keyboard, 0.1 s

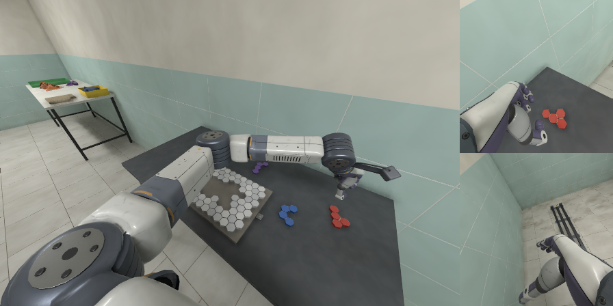R 596 261 -139, 52 64 57, 48 33 -81, 96, tips 15 -12 123, 21 106 124, 4 106 125, -13 107 122, -28 104 102. L 386 403 336, 13 98 -13, -83 4 -56, 25, tips 16 -19 106, 16 -74 107, 6 -44 75, -10 -40 66, -22 -39 60. Base. Head 37 35. Camera 550, 0 58 81, 100 0 0

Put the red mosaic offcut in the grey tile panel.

L> d3 f14 w1 i1 e4 j1
